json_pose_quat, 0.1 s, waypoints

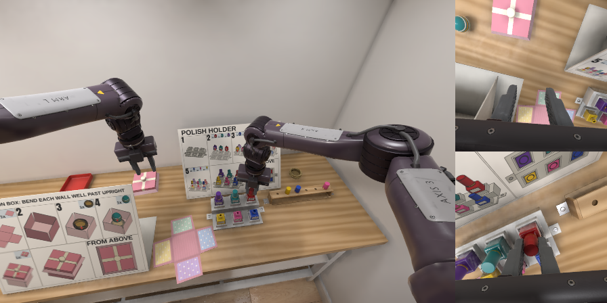R 549 -164 98, 0 0 -100, -34 -94 0, 20. L 610 206 214, 0 0 -100, 17 -99 0, 40. Base. Camera 140 -12 697, 73 -11 -68, -14 -99 0
{"right": {"position": [0.549, -0.164, 0.098], "rotation": [0.000, -0.985, 0.173, -0.001], "gripper": 0.020}, "left": {"position": [0.610, 0.206, 0.214], "rotation": [0.000, 0.996, 0.086, 0.001], "gripper": 0.040}, "base": [0.000, 0.000, 0.000]}

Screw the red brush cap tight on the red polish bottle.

{"right": {"position": [0.550, -0.164, 0.098], "rotation": [0.000, -0.984, 0.176, -0.001], "gripper": 0.035}, "left": {"rotation": [-0.001, 0.996, 0.086, -0.004]}}
